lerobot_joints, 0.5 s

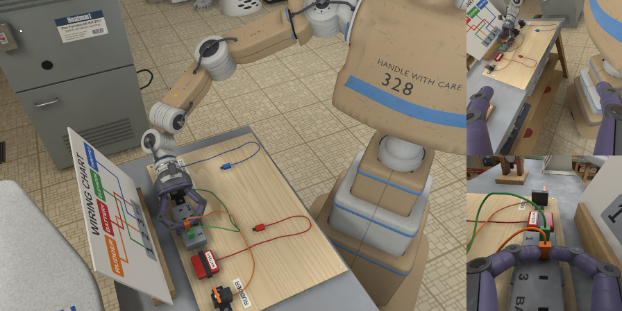R joints 54 56 -74 53 -17 51 139, 538 -368 35, 56 76 -34, 81 -59 2, 8, tips 0 -12 130, 0 13 130. L joints 68 69 -27 138 -64 38 163, 273 169 291, 3 -81 -58, -95 15 -26, 126, tips 0 75 146, 0 -74 147. Torso joints 442. Base. Camera 885 -14 779, -58 -37 -72, -52 86 -2
{"right_j1.pos": 53.5, "right_j2.pos": 55.6, "right_j3.pos": -74.0, "right_j4.pos": 53.1, "right_j5.pos": -17.3, "right_j6.pos": 50.9, "right_j7.pos": 139.1, "right_grip.pos": 7, "right_thumb_x.pos": 0.0, "right_thumb_y.pos": -12.1, "right_thumb_z.pos": 129.5, "right_index_x.pos": 0.0, "right_index_y.pos": 12.8, "right_index_z.pos": 130.1, "left_j1.pos": 68.4, "left_j2.pos": 69.3, "left_j3.pos": -27.1, "left_j4.pos": 137.6, "left_j5.pos": -64.1, "left_j6.pos": 37.7, "left_j7.pos": 163.4, "left_grip.pos": 100, "left_thumb_x.pos": 0.0, "left_thumb_y.pos": 74.6, "left_thumb_z.pos": 146.0, "left_index_x.pos": 0.0, "left_index_y.pos": -74.1, "left_index_z.pos": 146.5, "t1.pos": 441.8, "forward.pos": 0.0, "left.pos": 0.0, "turn_left.pos": 0.0}

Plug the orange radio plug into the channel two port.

{"right_j1.pos": 53.3, "right_j2.pos": 54.4, "right_j3.pos": -74.3, "right_j4.pos": 51.1, "right_j5.pos": -17.0, "right_j6.pos": 51.8, "right_j7.pos": 138.7, "right_grip.pos": 0, "right_thumb_x.pos": 0.0, "right_thumb_y.pos": 3.6, "right_thumb_z.pos": 119.1, "right_index_x.pos": 0.0, "right_index_y.pos": -11.5, "right_index_z.pos": 113.0, "left_j1.pos": 68.6, "left_j2.pos": 69.2, "left_j3.pos": -27.2, "left_j4.pos": 137.4, "left_j5.pos": -64.3, "left_j6.pos": 37.7, "left_j7.pos": 163.3, "left_grip.pos": 100, "left_thumb_x.pos": 0.0, "left_thumb_y.pos": 74.6, "left_thumb_z.pos": 146.0, "left_index_x.pos": 0.0, "left_index_y.pos": -74.1, "left_index_z.pos": 146.5, "t1.pos": 441.6, "forward.pos": 0.0, "left.pos": -0.2, "turn_left.pos": 0.0}
